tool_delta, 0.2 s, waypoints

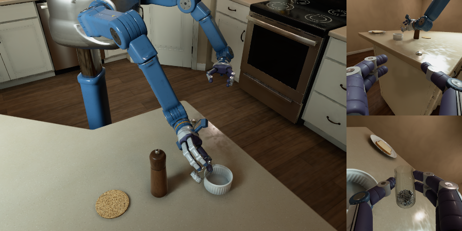R 93 614 562, 37 11 -92, -61 -72 -33, 27, tips 0 -22 144, 12 22 146, -12 23 146. L 212 649 1107, -23 10 -97, -97 0 23, 60, tips 0 39 146, 12 -38 146, -12 -38 146. Camera 1641, 0 61 79, 100 0 0

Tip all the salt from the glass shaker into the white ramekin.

R503499501500499457485t500531484i500474489m500473489 L500500500500500500499t500500500i500500500m500500500
